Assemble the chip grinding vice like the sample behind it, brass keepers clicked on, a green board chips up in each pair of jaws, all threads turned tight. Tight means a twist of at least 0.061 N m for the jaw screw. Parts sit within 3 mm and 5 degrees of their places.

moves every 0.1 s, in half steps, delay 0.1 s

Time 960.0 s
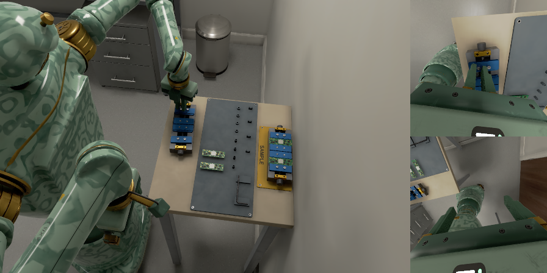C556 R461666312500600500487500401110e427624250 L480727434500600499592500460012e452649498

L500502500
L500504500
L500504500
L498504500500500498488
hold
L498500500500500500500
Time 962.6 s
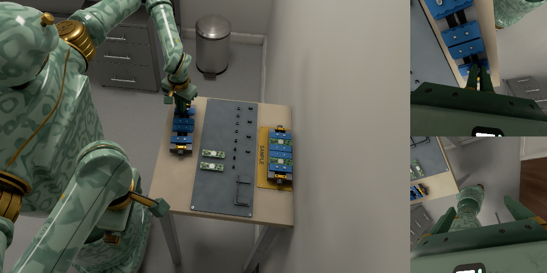C556 R461666312500600500487500401110e427624250 L480729434500600500429501571007e451655499

L498500500502616500500
L498500500502616500500e500502502
L498498500500616500500
L500498500500616500500
L500500500500616498500
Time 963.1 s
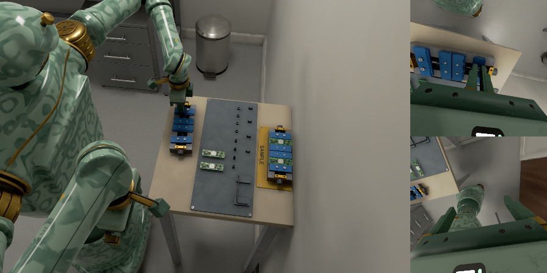C556 R461666312500600500487500401110e427624250 L480729434500600500532500595007e451656499

L498500500500614498500e498500502
L498498500500610500500
L498498500500600500500
L498500500500578500500
L498500500500554500510
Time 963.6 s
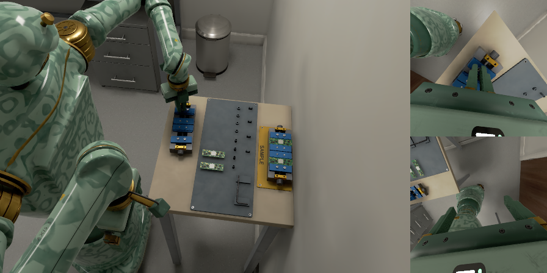C556 R461666312500600500487500401110e427624250 L480729434501600499597499524007e450657499

L498498498500528500505
hold
L500500500
L500500502500494500500
L500494502500470500500
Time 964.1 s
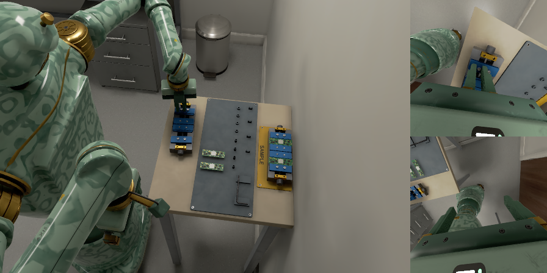C556 R461666312500600500487500401110e427624250 L480729434501600499600499506012e450658499

L500488500500442500500
L500492500500416500500
L498496500500396502500e502490500
L498498500498390502500
L500500500500388500500
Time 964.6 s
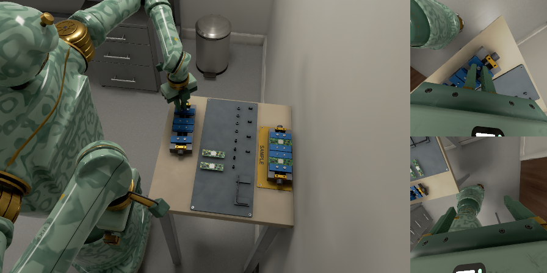C556 R461666312500600500487500401110e427624250 L480727434500600499571500570012e450656499

L500500500500388500500
L500498500500388500500e502490500
L500498500500388500500
L500500500500388500500
L498500500498390500500
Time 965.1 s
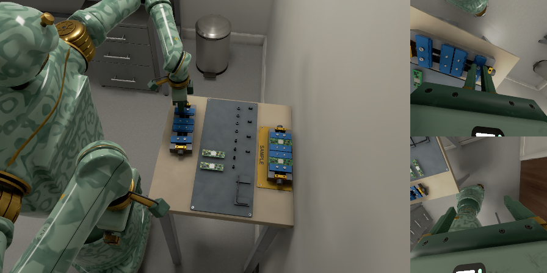C556 R461666312500600500487500401110e427624250 L480727434501600500472500596012e451654499

L498500500498390500500
L500500500500388500500e504486499
L500498500500388500500
L500498500500390500500
L498500500500390502500
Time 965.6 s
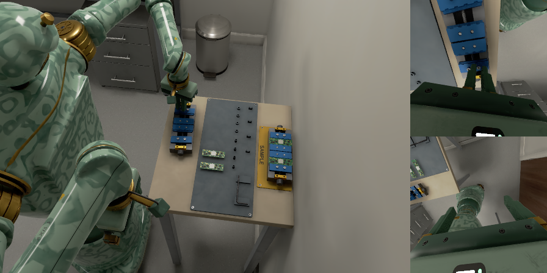C556 R461666312500600500487500401110e427624250 L480727434501600500403501523012e452652498

L500500502498388502500
L500498500498388500500
L500498500500388500500e505488495
L498498500500388500500
L498500500500388500500
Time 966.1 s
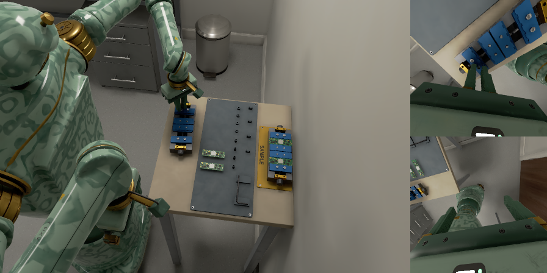C556 R461666312500600500487500401110e427624250 L480727434501600500433500426012e452650498

L500500500498388500500
L500500500498386500500
L500500502498388502500e500492498
L498498500500390502500
L500498500500388500500e500502500
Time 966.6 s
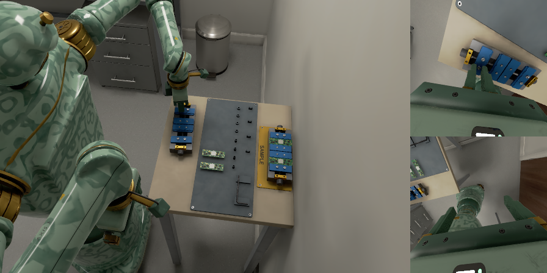C556 R461666312500600500487500401110e427624250 L480727434500600500533500406012e452649497

L500500500500388500500
L498500502498396500500
L498498500498436500500
L500498500500478500500
hold
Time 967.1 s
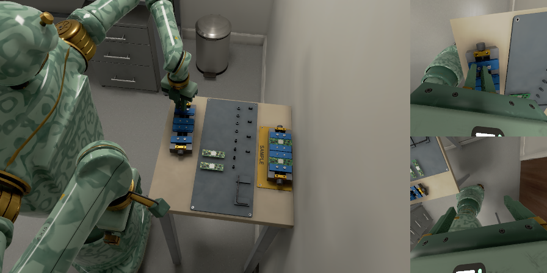C556 R461666312500600500487500401110e427624250 L480727434500600499592499460012e452649498

hold
L498504500
L498508498
L498508498
L498504500500502500488
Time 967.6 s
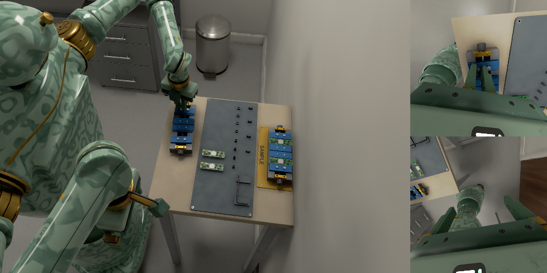C556 R461666312500600500487500401110e427624250 L480728434500600500592500460012e453650497

hold
L500500500
hold
L500500500500506500500
L500500500500542500500
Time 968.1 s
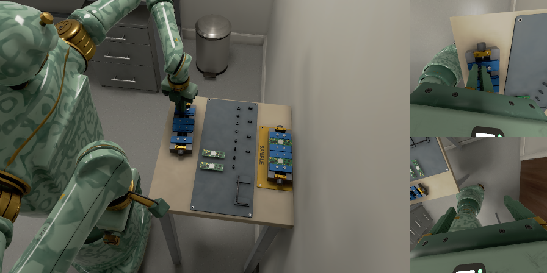C556 R461666312500600500487500401110e427624250 L480729434500600500591500459007e453650497

L498500500500582498500
L498500500500604498500
L498500500500612500500
L498500500500614500500
L498500500500616500500
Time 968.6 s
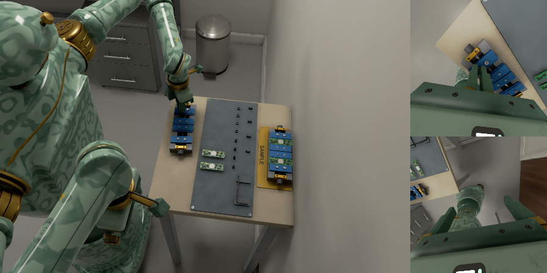C556 R461666312500600500487500401110e427624250 L480729434501600499529499404007e452652498

L498500500502616500500e502498500
L498500500502618500500
L498500500502616500500
L498500500500616500500
L498500500500616500500
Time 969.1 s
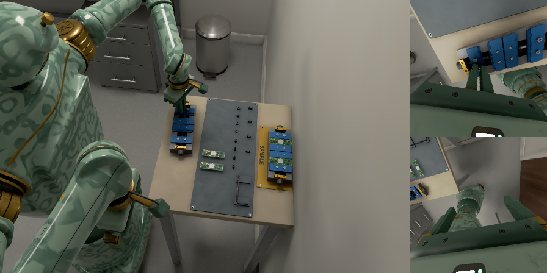C556 R461666312500600500487500401110e427624250 L480729434501600500428500431007e452653498

L498500500500616500500
L498500500502616500500
L498500500502616500500
L498500500500616500500e500498500
L498500500500616500500
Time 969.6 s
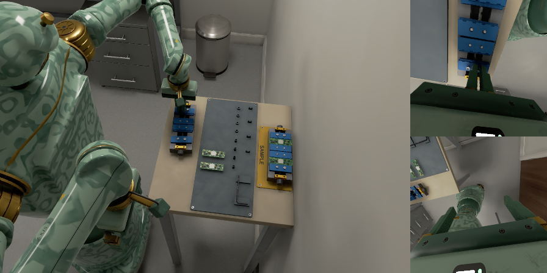C556 R461666312500600500487500401110e427624250 L480729434500600500406500534007e452655498

L498500500500616500500
L498500500500616500500
L498500500500614500500
L498500500502616498500
L498500500502616498500
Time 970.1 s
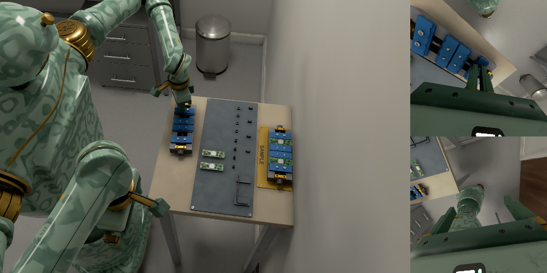C556 R461666312500600500487500401110e427624250 L480729434501600500488500599007e451657499

L498500500500616500500
L498500500500616502500
L498500500500616500500e498500502
L498500500500610500500
L498500500502600500500
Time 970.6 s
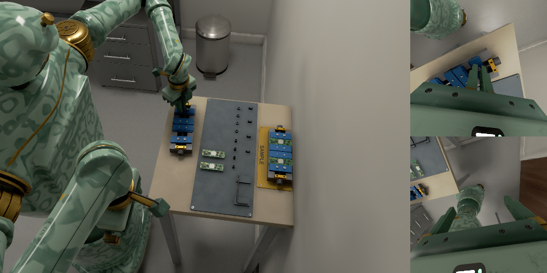C556 R461666312500600500487500401110e427624250 L480729434501600499583499555007e450658499

L498500500502576500500
L498500500500554500510
L498500500498528500505
L500498500500504500500
L500492500500472500500
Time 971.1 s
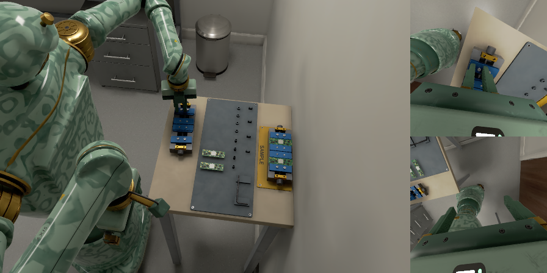C556 R461666312500600500487500401110e427624250 L479729434501600499600499506012e450659499

L500488500500442500500
L500490500500414500500
L498496500498396500500e503488496
L500498500498388500500
L500498500500388500500
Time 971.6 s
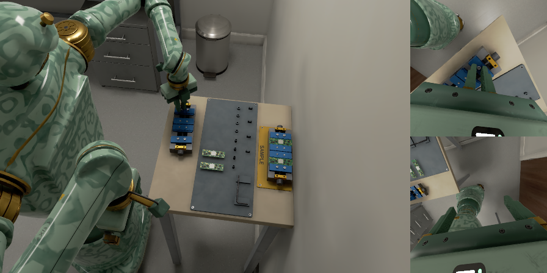C556 R461666312500600500487500401110e427624250 L479727434501600499571500570012e450656499

L500500500500388500500
L500500500500388500500
L498500500500388500500
L498500500498388500500e502488498
L500498500498388500500
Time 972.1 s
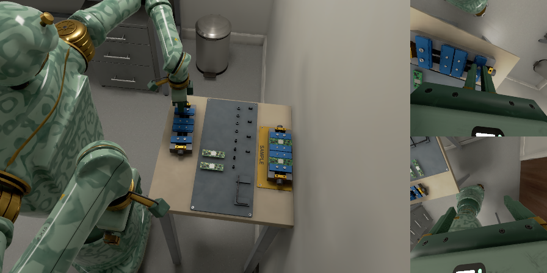C556 R461666312500600500487500401110e427624250 L479727434501600500473500596012e451655499

L500498500500388500500
L500500500500388500500
L500500500498390500500
L498498502498390502500
L498498502500388502500
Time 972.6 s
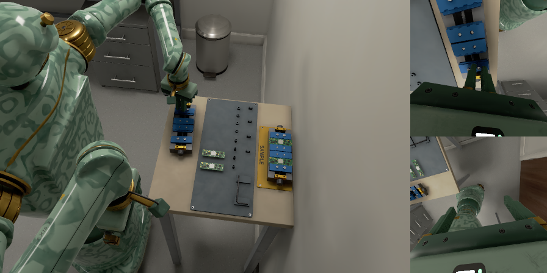C556 R461666312500600500487500401110e427624250 L480727434501600500403501524012e451654499

L500500500500386500500e505488497
L500500498500388500500
L498500500498388500500
L498500502498388500500
L500498502500388502500
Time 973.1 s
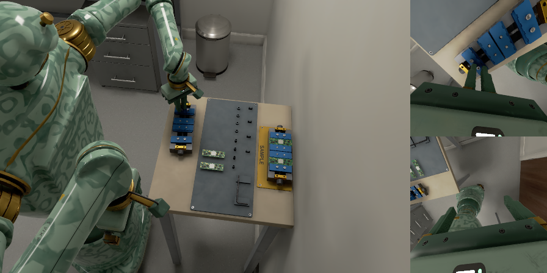C556 R461666312500600500487500401110e427624250 L480727434501600500433500425012e451652498

L500498500500390502500
L500500498498388500500e503490496
L500500500498388500500
L500498500500388500500
L500498500500390500500
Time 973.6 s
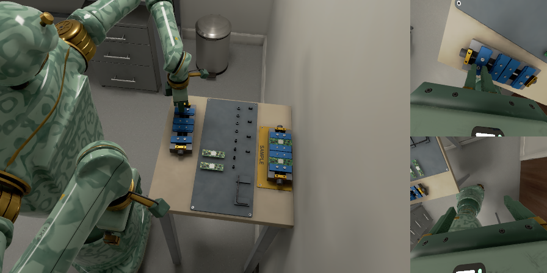C556 R461666312500600500487500401110e427624250 L480727434500600499533499406012e452650498

L498500500500390500500
L498500502498396500500e500488498
L500498500498436500500
L500498500500478500500
hold
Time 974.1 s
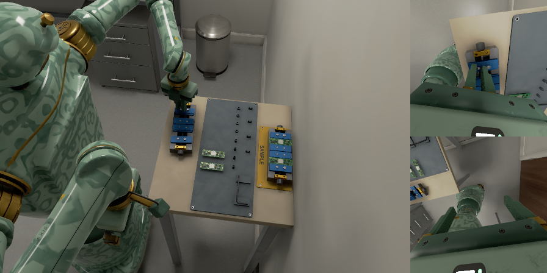C556 R461666312500600500487500401110e427624250 L480727434501600499591499459012e452648497

hold
L498504500
L500508500
L500506500
L498504500500500500488
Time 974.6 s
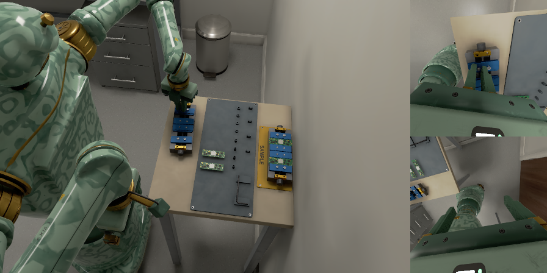C556 R461666312500600500487500401110e427624250 L480729434501600500591499459012e453649497

L498502500
hold
hold
L498502500500506502500
L498502500500542500500
L498502500500582500500
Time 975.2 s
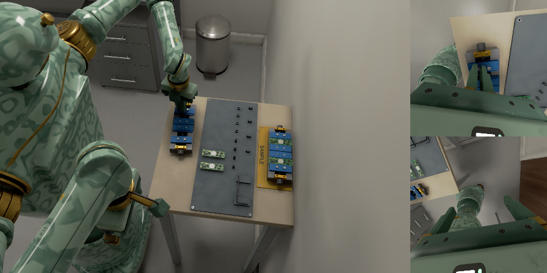C556 R461666312500600500487500401110e427624250 L480729434500600500589500454007e453649497

L498502500500606500500
L498502500500614500500
L498502500502616500500
L498502500502618500500
L498502500502618500500
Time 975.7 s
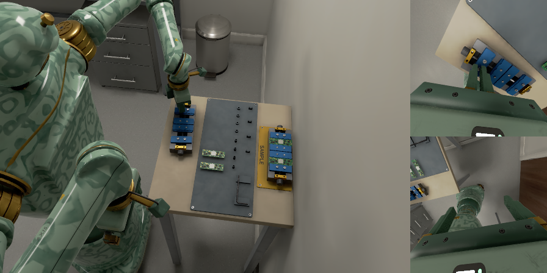C556 R461666312500600500487500401110e427624250 L480729434501600500508500400007e452651498

L498502500500616500500
L498502500500618500500e500504498
L498502500502616500500
L498502500502616500500
L498502500500618500500
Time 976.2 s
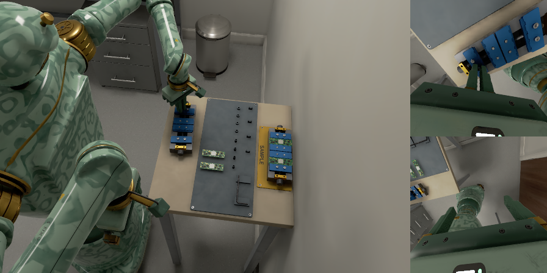C556 R461666312500600500487500401110e427624250 L480729434500600500414501448007e452653498

L498502500500618500500
L498502500500616498500
L500502500500618498500
L500502500502618500500e500502502
L500502500502618500500
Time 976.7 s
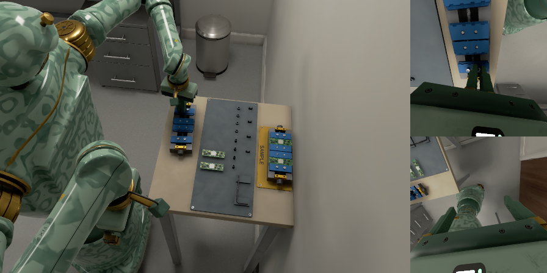C556 R461666312500600500487500401110e427624250 L480729434501600500416501554007e452655498

L500502500500616498500
L500502500500616498500
L500500500500616500500
L500500500500618500500e500500498
L498502498500616500500
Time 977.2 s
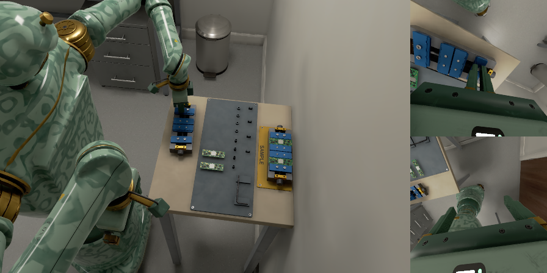C556 R461666312500600500487500401110e427624250 L480729434501600500510500599007e451656499

L498502498500616498500
L498502498500616500500
L498502498500610500500
L498500498500600500500
L498500498500576500500
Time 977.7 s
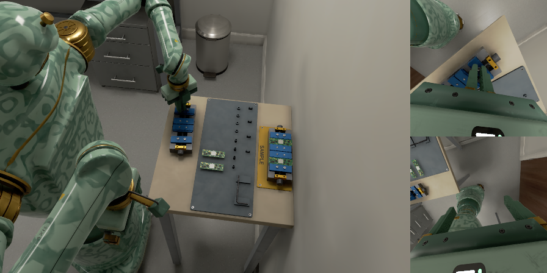C556 R461666312500600500487500401110e427624250 L480729434501600500592499539007e451658499

L498500498500554502510
L498500498500528502505
hold
L500500500498502500500
L500500500498496500500
